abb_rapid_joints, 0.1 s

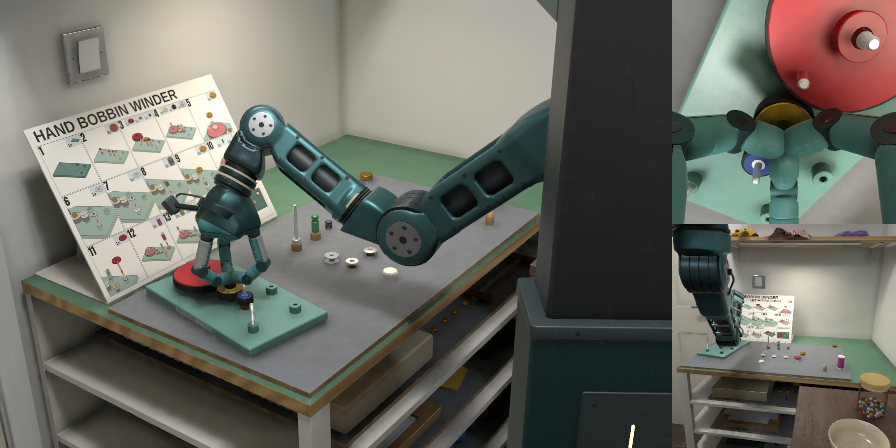R joints -69 40 83 39 -102 125, 199 507 51, 0 5 -100, 75 -66 -3, 0, tips 0 -7 132, 7 4 132, -7 4 132. Torso joints 613. Base. Camera -954 266 664, 91 6 -40, 6 -100 -2
MoveAbsJ [-69.1,40.5,83.5,38.9,-102.0,125.5], vmax, fine, tool0;
g_MoveTo 0.0;
Set_thumb [0.0,-7.4,132.0];
Set_index [6.7,3.9,132.2];
Set_middle [-6.7,3.9,131.8];
Set_torso [612.9];
Set_base [0.0,0.0,0.0];

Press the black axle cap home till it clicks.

MoveAbsJ [-69.1,40.8,84.2,38.9,-103.5,126.6], vmax, fine, tool0;
g_MoveTo 3.6;
Set_thumb [0.0,-14.4,135.0];
Set_index [11.7,6.9,135.2];
Set_middle [-11.7,6.9,134.8];
